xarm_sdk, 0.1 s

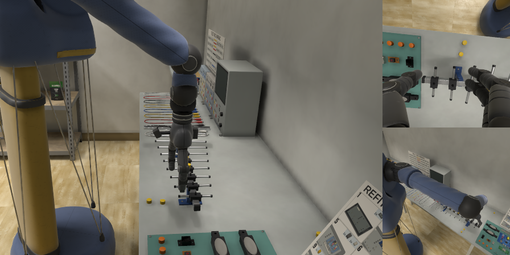R 45 -890 145, -1 0 -100, 53 84 0, 103, tips 0 -67 177, 15 60 179, -15 57 178. Base. Camera -588 -1599 676, 64 67 -37, 74 -67 6
arm.set_servo_cartesian([45.2, -889.8, 145.1, -180.0, -0.5, 147.7])
arm.set_gripper_position(577)
arm.move_thumb(0.0, -67.5, 176.9)
arm.move_index(15.2, 60.2, 178.5)
arm.move_middle(-15.2, 56.7, 178.1)
base.move(0.0, 0.0, 0.0)

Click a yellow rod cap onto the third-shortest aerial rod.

arm.set_servo_cartesian([32.9, -859.2, 135.6, -180.0, -0.4, 148.1])
arm.set_gripper_position(472)
arm.move_thumb(0.0, -58.4, 176.9)
arm.move_index(15.2, 49.0, 178.5)
arm.move_middle(-15.2, 44.6, 175.5)
